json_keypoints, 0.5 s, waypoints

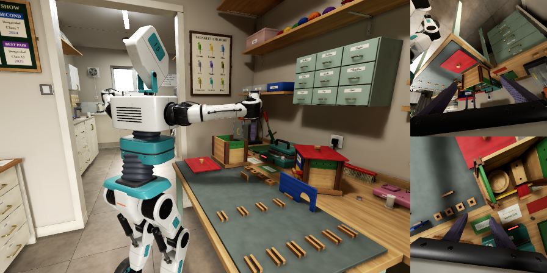R 477 -471 1001, 1 0 -100, 97 26 1, 64. L 478 137 1095, 17 -71 -68, 97 23 0, 128. Base. Camera -678 -726 1240, 87 45 -20, 46 -89 0
{"right": {"points": [475.9, -470.2, 1121.4, 436.5, -481.4, 1001.0, 517.7, -459.7, 1001.7]}, "left": {"points": [458.6, 222.4, 1177.0, 550.5, 153.9, 1094.9, 406.4, 119.8, 1095.5]}, "base": [0.0, 0.0, 0.000]}

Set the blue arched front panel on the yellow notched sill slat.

{"right": {"points": [342.3, -590.5, 1089.0, 301.1, -582.1, 969.0, 383.5, -598.6, 969.0]}, "left": {"points": [458.5, 222.1, 1177.2, 550.5, 153.8, 1095.0, 406.5, 119.6, 1095.5]}, "base": [0.0, -0.1, -0.001]}
